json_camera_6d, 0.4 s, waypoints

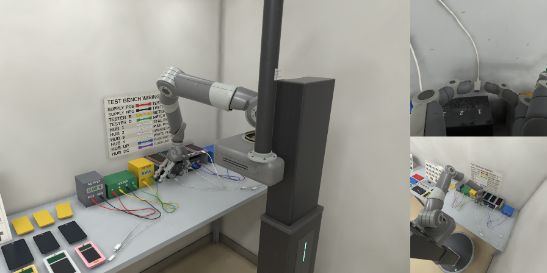R -153 220 1604, -3 96 29, -82 15 -56, 23, tips 0 -25 158, 30 125 157, 0 21 160, -30 124 157. Base. Camera 721, 1 -96 -30
{"arm": {"position": [-0.153, 0.220, 1.604], "rotation": [0.577, 0.249, -0.778, -0.816, 0.146, -0.559], "gripper": 0.023, "thumb": [0.000, -0.025, 0.158], "index": [0.030, 0.125, 0.157], "middle": [0.000, 0.021, 0.160], "ring": [-0.030, 0.124, 0.157]}, "base": [0.000, 0.000, 0.000]}

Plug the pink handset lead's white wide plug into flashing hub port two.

{"arm": {"position": [-0.154, 0.250, 1.613], "rotation": [0.584, 0.248, -0.773, -0.811, 0.148, -0.566], "gripper": 0.019, "thumb": [0.000, -0.023, 0.157], "index": [0.030, 0.124, 0.157], "middle": [0.000, 0.019, 0.160], "ring": [-0.030, 0.123, 0.158]}, "base": [0.000, 0.000, 0.000]}
